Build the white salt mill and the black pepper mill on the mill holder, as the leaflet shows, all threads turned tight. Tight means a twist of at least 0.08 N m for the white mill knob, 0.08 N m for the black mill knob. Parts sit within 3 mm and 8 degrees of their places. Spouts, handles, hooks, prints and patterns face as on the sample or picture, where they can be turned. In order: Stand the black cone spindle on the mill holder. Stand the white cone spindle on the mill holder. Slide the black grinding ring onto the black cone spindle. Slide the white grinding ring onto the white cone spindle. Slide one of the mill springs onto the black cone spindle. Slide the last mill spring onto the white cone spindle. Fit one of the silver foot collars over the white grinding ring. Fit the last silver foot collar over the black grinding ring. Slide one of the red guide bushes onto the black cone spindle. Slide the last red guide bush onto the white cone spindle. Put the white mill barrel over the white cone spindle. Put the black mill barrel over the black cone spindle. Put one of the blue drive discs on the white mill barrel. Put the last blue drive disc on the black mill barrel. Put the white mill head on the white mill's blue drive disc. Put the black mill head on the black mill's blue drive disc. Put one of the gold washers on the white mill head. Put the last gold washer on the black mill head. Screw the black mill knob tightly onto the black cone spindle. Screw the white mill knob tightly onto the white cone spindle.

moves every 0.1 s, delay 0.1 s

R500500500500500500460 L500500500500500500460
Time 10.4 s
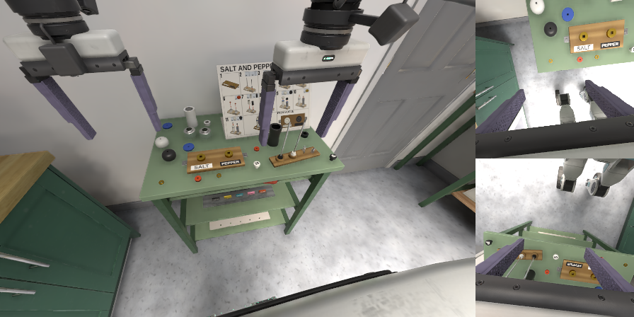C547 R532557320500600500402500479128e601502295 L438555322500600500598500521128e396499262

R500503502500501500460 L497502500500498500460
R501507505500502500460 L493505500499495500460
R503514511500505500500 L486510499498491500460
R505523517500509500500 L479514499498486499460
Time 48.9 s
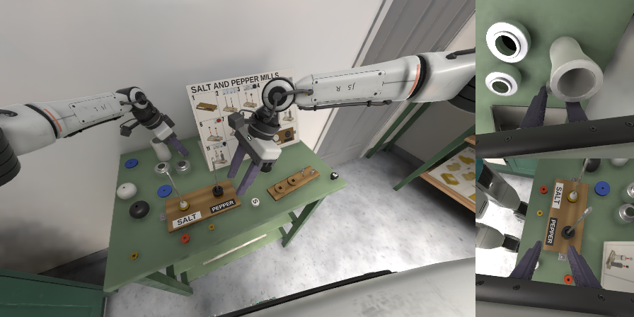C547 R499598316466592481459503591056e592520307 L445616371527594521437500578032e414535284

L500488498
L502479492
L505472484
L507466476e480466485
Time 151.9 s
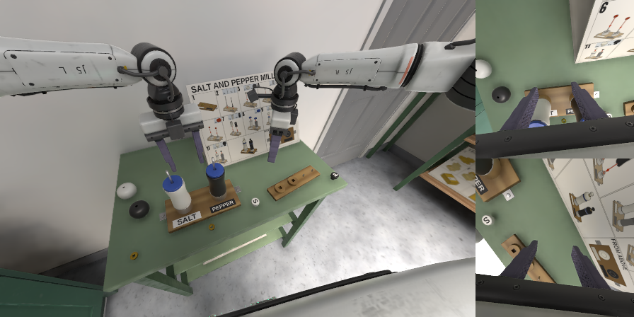C547 R532599351500600500523500597073e591519307 L461591330500600500591500541070e408512277

L451512494e469506480
L451512493e470508479
L451513492e473507479
L452514491
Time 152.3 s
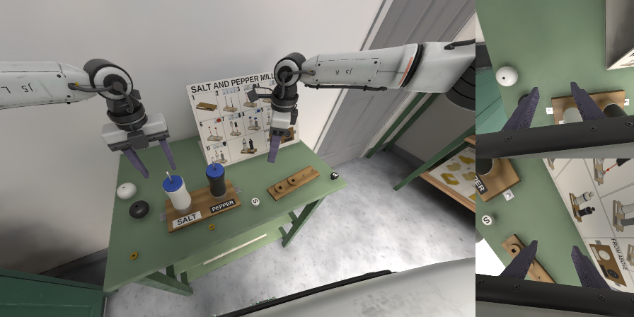C547 R532599351500600500523500597073e591519307 L439597327500600500591499541067e394515268

L454513492
L458513492
L465511494
L473508495
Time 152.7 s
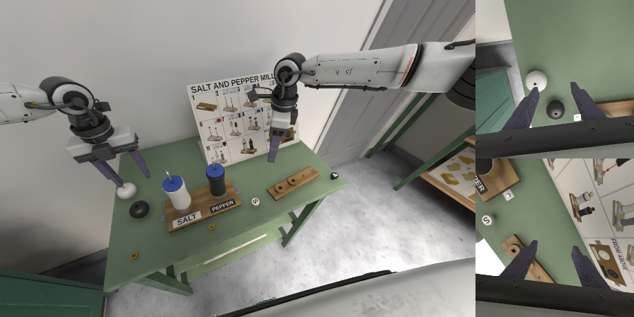C547 R532599351500600500523500597073e591519307 L418603324500600500591500541067e383519259

L481505497
L489503498
L495502499
hold
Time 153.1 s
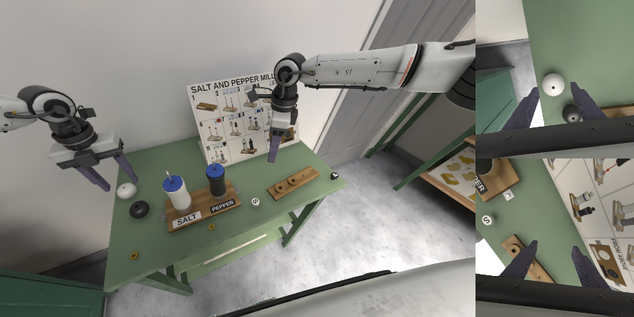C547 R532599351500600500523500597073e591519307 L409606322500600500591500541067e380521255

hold
hold
L501505500
L501512500
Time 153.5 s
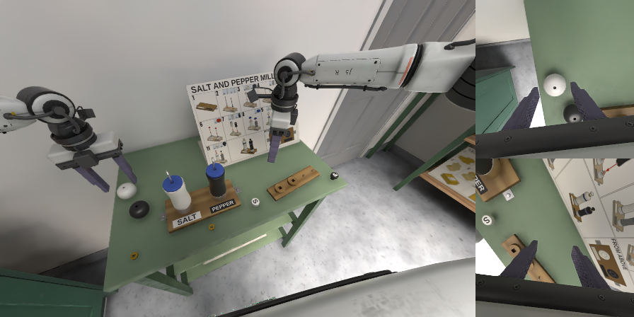C547 R532599351500600500523500597073e591519307 L409606322500600500591500541067e380521255

L500519499
L500522500e501506503
L500518500e501503502
L500511500
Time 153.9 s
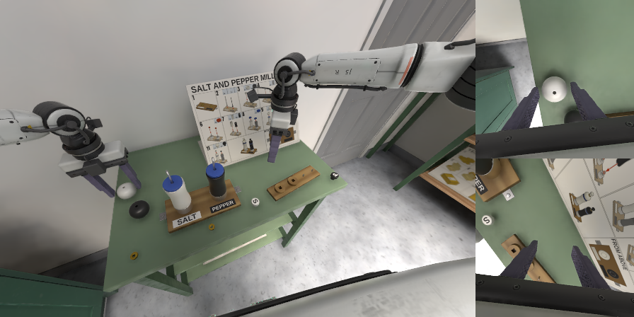C547 R532599351500600500523500597073e591519307 L409613322500600500591500541067e380524256

L500506500
hold
hold
L500499500500500500475
hold
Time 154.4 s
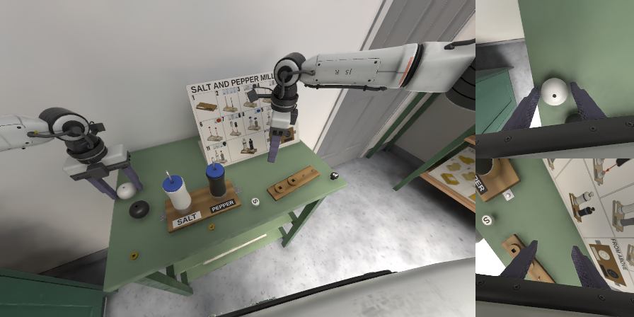C547 R532599351500600500523500597073e591519307 L409617322500600500591500541067e380525257

hold
hold
hold
hold
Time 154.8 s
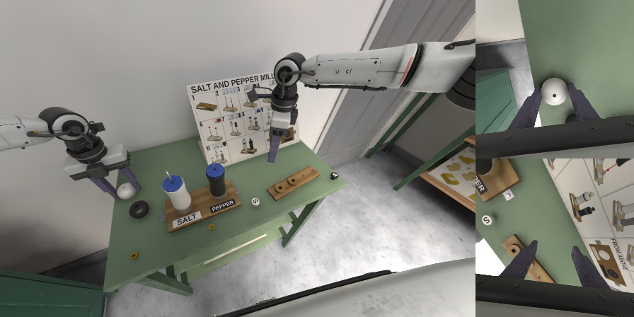C547 R532599351500600500523500597073e591519307 L409616322500600500591500541055e380525257

hold
hold
L500495500
L502489499
L508480499
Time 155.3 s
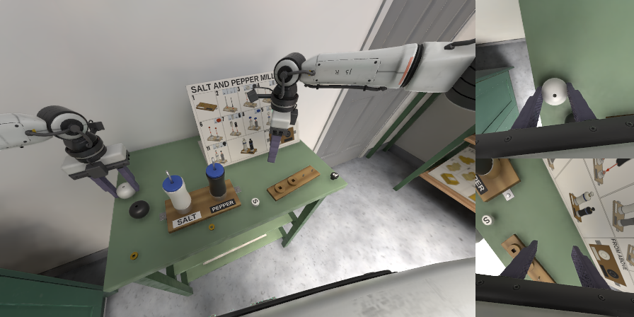C547 R532599351500600500523500597073e591519307 L409615322500600500591500541048e380524256

L514472498
L521466497
L527463495
L531462495
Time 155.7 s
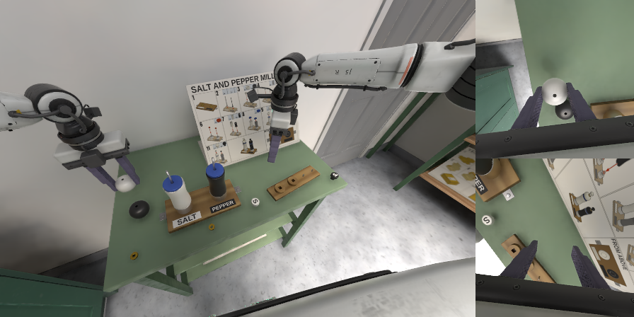C547 R532599351500600500523500597073e591519307 L417602320500600500591500541048e381520256

L533463495e512479506
L534464495e514478507
L534465495
L535466494
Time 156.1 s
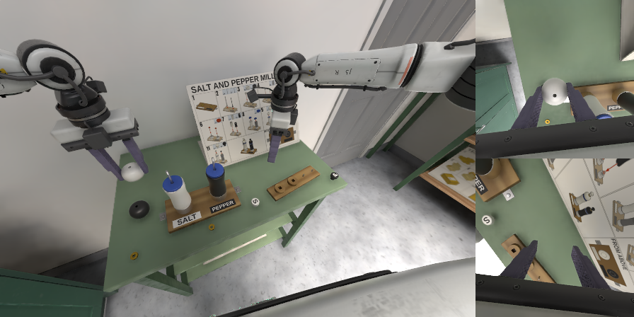C547 R532599351500600500523500597073e591519307 L431586318500600500591500541048e386511258

L536468494
L536471495
L535475495
L530482495e518486507
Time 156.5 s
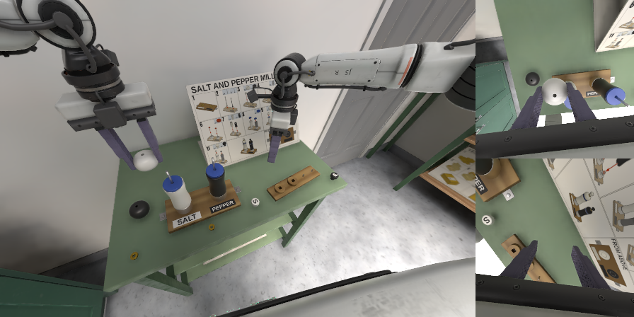C547 R532599351500600500523500597073e591519307 L447572316500600500591500541048e393503262

L524489496
L517494498
L510498499
L504500500
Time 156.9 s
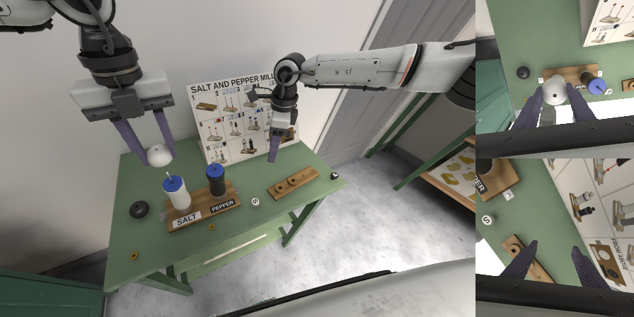C547 R532599351500600500523500597073e591519307 L456568314500600500591500541048e400499265

L501500500
hold
L500500500
hold
L501500498
L502501496
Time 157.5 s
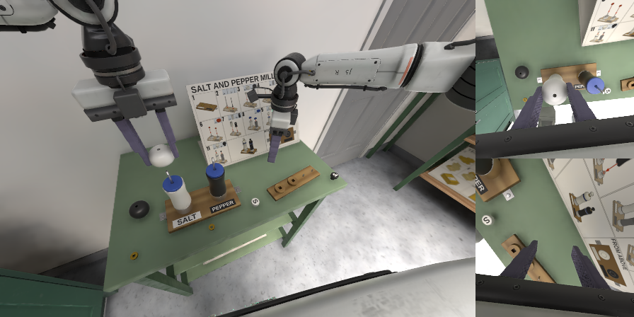C547 R532599351500600500523500597073e591519307 L457568314500600500591500541048e400499265

L502501496
L502501496
L502501495
L502500495
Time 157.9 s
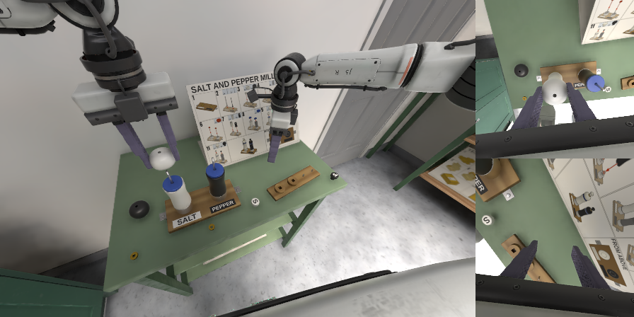C547 R532599351500600500523500597073e591519307 L458568312500600500591500541048e400499265

L502500495
L502501495
L502501496
L502501496
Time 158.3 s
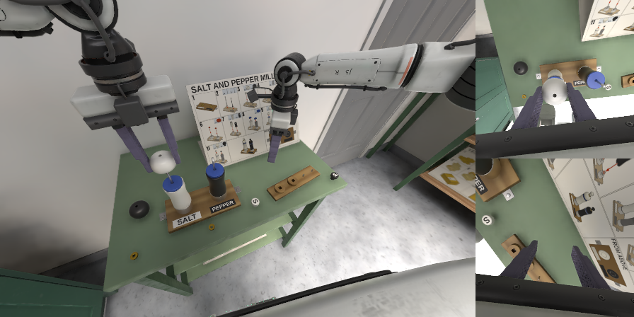C547 R532599351500600500523500597073e591519307 L459568310500600500591500541048e400498264

L502501495
L502501495
L501503497
L500504499
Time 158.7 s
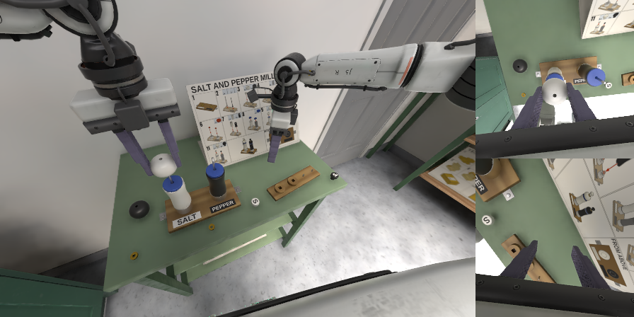C547 R532599351500600500523500597073e591519307 L460569308500600500591500541048e399498264

L500505500
L500504500
L500503500
L500501500
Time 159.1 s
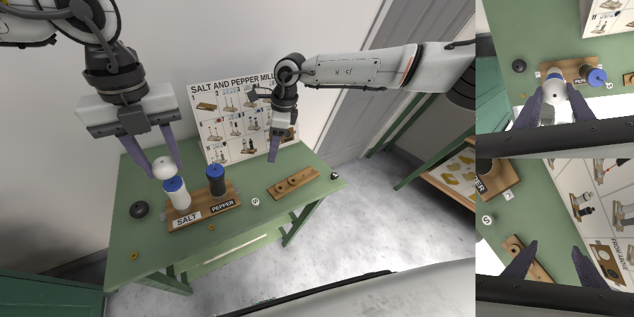C547 R532599351500600500523500597073e591519307 L460571308500600500591500541048e399499264

hold
hold
L500505500
L500511500e500501501
L500518500e499504502
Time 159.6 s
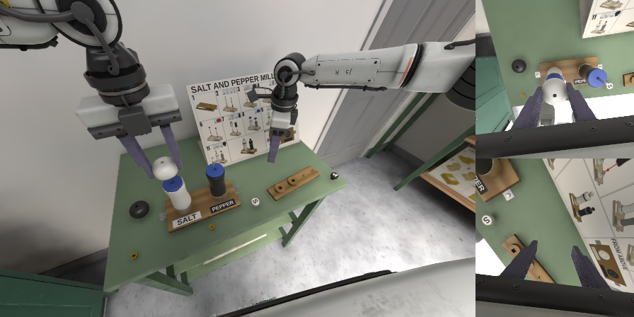C547 R532599351500600500523500597073e591519307 L460571308500600500591500541048e399499265

L500522500e499507504
L500519500
L500511500
L500505500
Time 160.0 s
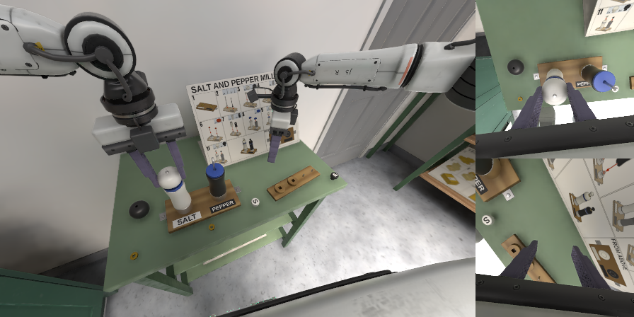C547 R532599351500600500523500597073e591519307 L460580308500600500591500541048e399502266

hold
L500500500
hold
L500500500500500500527
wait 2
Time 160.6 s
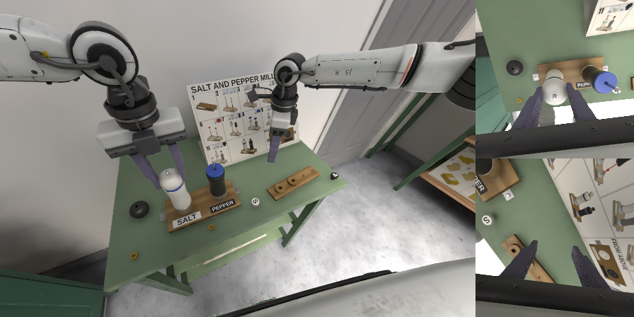C547 R532599351500600500523500597073e591519307 L460582308500600500591500541048e399502266

hold
hold
hold
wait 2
L500495500
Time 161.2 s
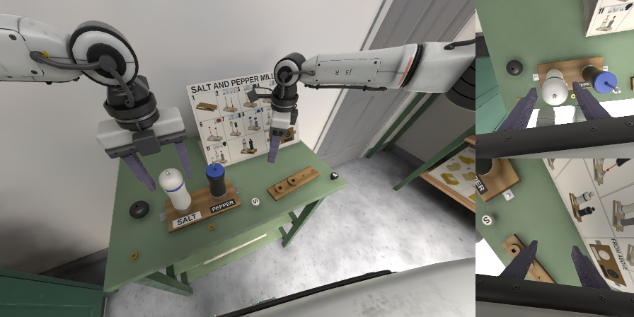C547 R532599351500600500523500597073e591519307 L460582308500600500591500541075e399502266

L500488500
L500480500
L498476501
L490478505
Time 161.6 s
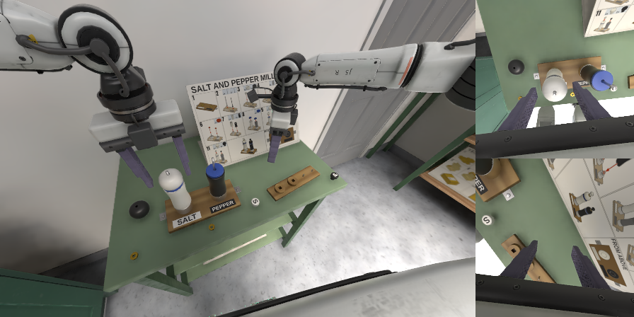C547 R532599351500600500523500597073e591519307 L460578308500600500591500541075e399501265

L481484508
L470494511e487502489
L462504511501500500492e483507488
L460518507e479514488
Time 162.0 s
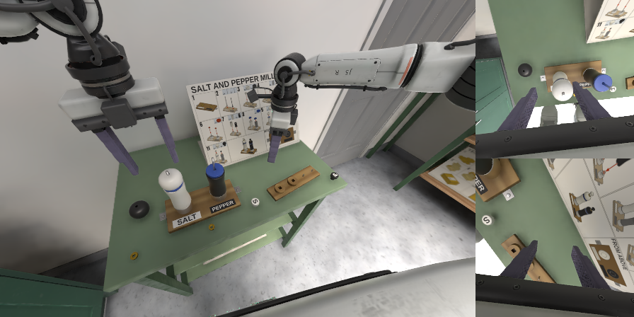C547 R532599351500600500523500597073e591519307 L452570311500600500591500541075e395500262

L461530502e478518488
L467539497e480519489
L473543492500500501500
L480544489
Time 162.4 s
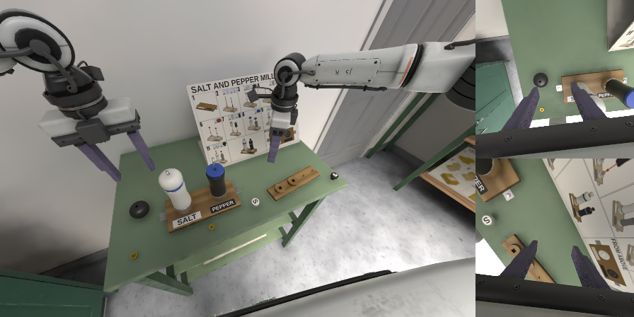C547 R532599351500600500523500597073e591519307 L437579313501600501591499541067e386507256

L485542488
L489536489500500500500
L493529490
L496519493
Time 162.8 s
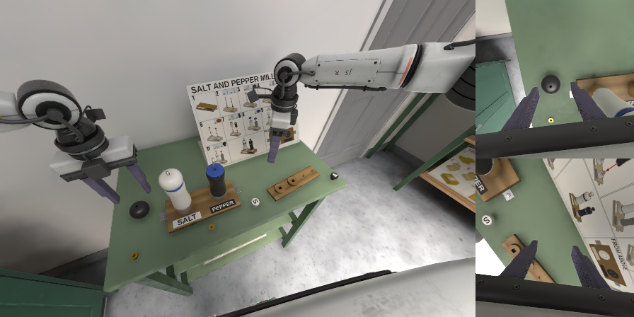C547 R532599351500600500523500597073e591519307 L428600308500600500591500541067e380516252

L497511496
hold
L500501499
hold
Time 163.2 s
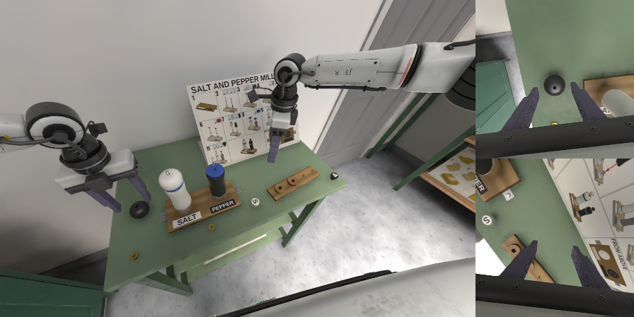C547 R532599351500600500523500597073e591519307 L427606306500600500591500541067e378519251

hold
L500506500e502499502
L500513500
L500519500
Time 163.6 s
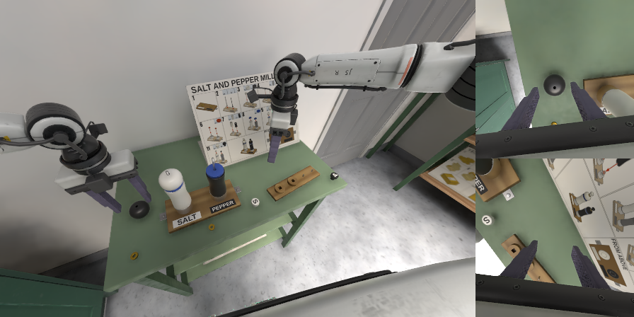C547 R532599351500600500523500597073e591519307 L427607305500600500591500541067e378518251

L500523500
L500519500
L500512500
R500500500 L500506500
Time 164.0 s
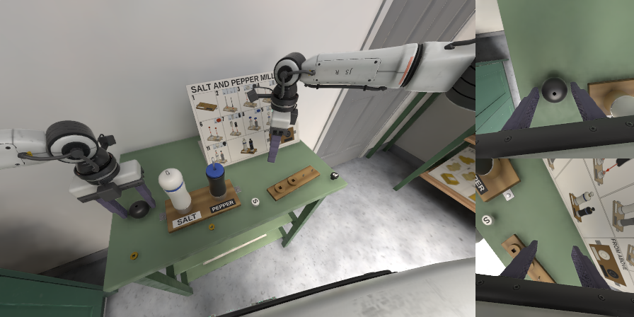C547 R532599351500600500523500597073e591519307 L427615305500600500591500541067e379522253

hold
hold
L500499500500500500475
hold
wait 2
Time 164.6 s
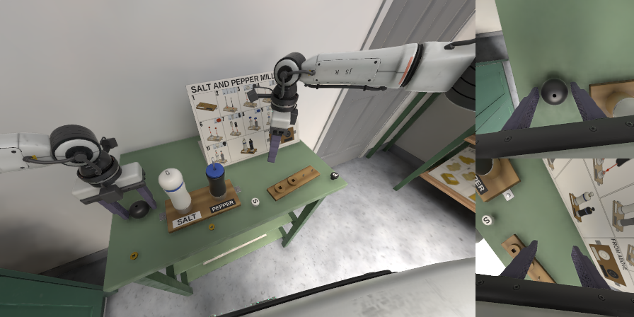C547 R532599351500600500523500597073e591519307 L427617305500600500591500541067e379522254

hold
hold
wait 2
L501494501
L503487503
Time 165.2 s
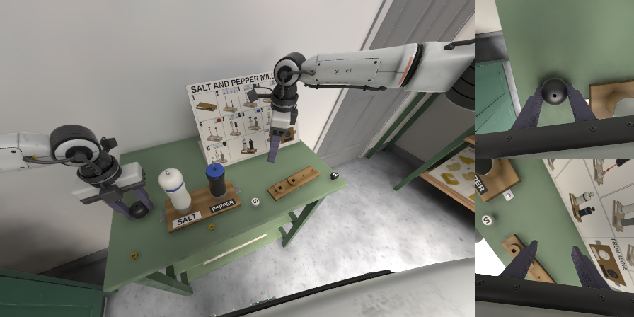C547 R532599351500600500523500597073e591519307 L427617305500600500591500541048e379522254

L509478510
L516470516
L524464521499500500500e519482519
L528462523e524480522
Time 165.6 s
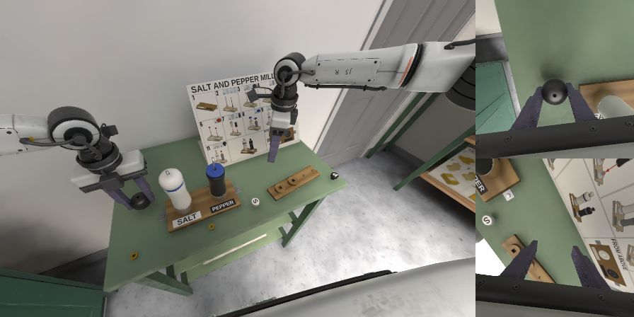C547 R532599351500600500523500597073e591519307 L431607309500600500591500541048e382519256

L531462524e526481521
L533463522e528483520
L536464520e530483519
L538465518
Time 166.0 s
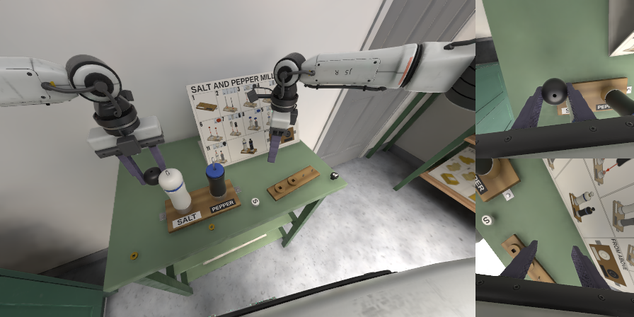C547 R532599351500600500523500597073e591519307 L444591320500600499591500541048e393510266

L541466515
L543469510
L545473505
L545478501
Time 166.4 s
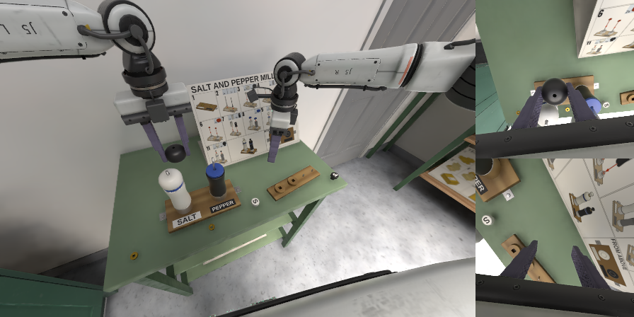C547 R532599351500600500523500597073e591519307 L462576326500600499591501541048e409504274

L539485498e528490506
L531491496
L521495496
L512497497
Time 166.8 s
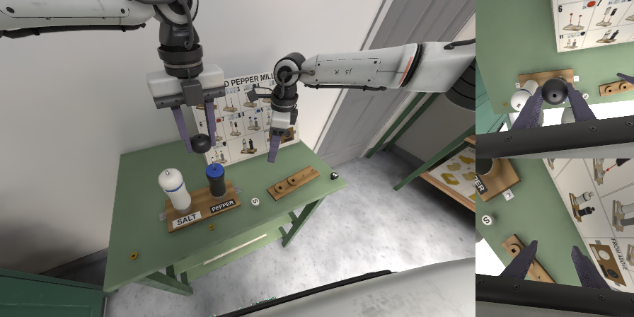C547 R532599351500600500523500597073e591519307 L479568325500600500591501541048e422500278

L505499498
hold
L500500500
hold
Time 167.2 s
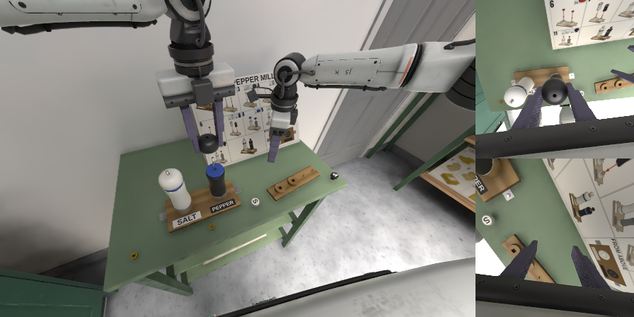C547 R532599351500600500523500597073e591519307 L483568325500600500591500541048e424500278

hold
L501500498
L501501496
L502501496
L502501496
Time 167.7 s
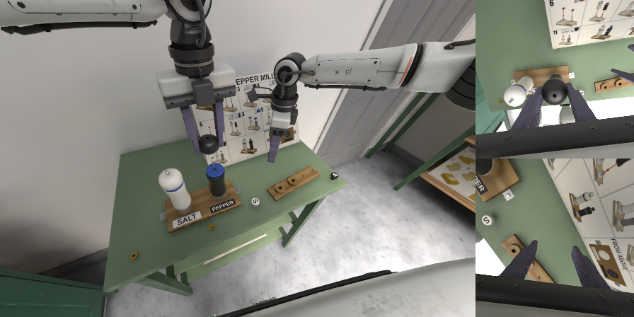C547 R532599351500600500523500597073e591519307 L483568324500600500591500541048e424500278

L502501496
L502500496
L502500495
L502501495
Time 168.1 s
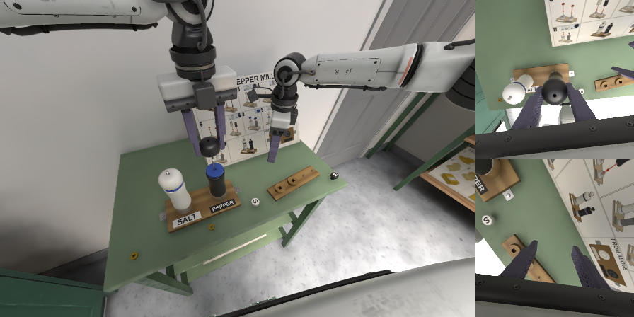C547 R532599351500600500523500597073e591519307 L484568322500600500591500541048e423499278

L502501495
L502501496
L502501496
L502501496
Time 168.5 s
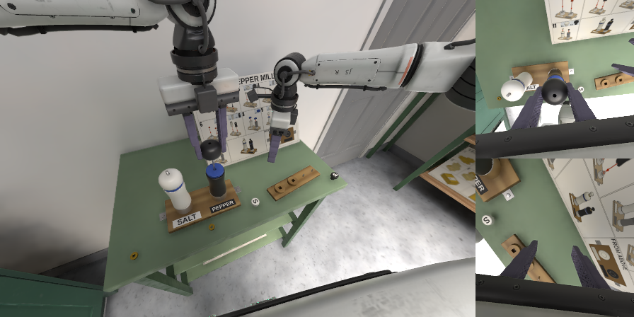C547 R532599351500600500523500597073e591519307 L485569320500600500591500541048e423499277

L501502497
L501504498
L500505500
L500505500
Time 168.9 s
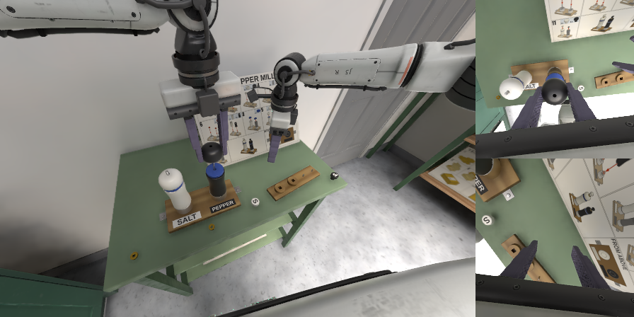C547 R532599351500600500523500597073e591519307 L485569319500600500591500541048e423499277

hold
hold
hold
L500505500
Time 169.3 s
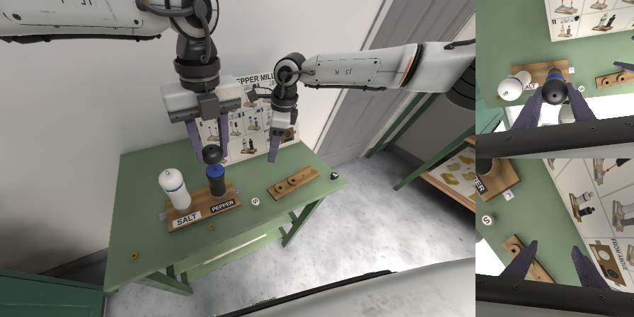C547 R532599351500600500523500597073e591519307 L486571318500600500591500541048e423500278

L500511500
L500518500
L500522500e499506503
L500518500
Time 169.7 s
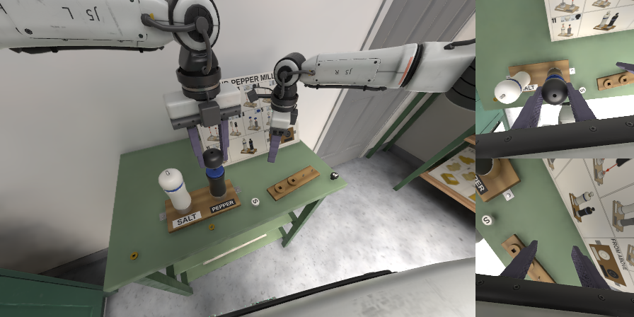C547 R532599351500600500523500597073e591519307 L486575318500600500591500541048e422502279

L500512500
hold
L500501500
hold
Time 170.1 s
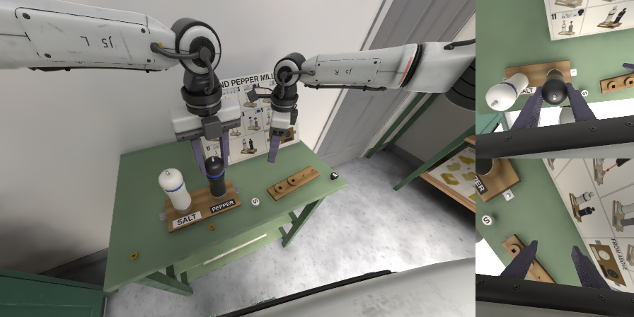C547 R532599351500600500523500597073e591519307 L486582318500600500591500541048e422503280

hold
L500500500500500500527
hold
hold
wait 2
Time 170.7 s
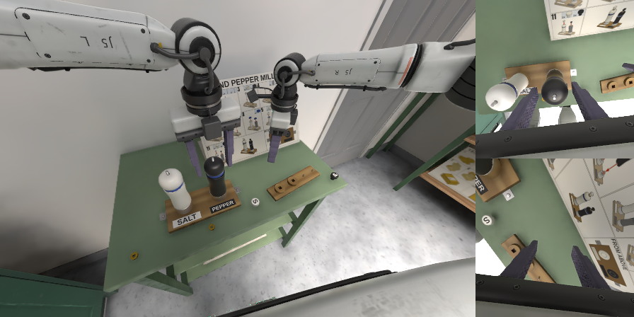C547 R532599351500600500523500597073e591519307 L486582318500600500591500541076e422503280

hold
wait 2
L500494500
L500487500
L500480500
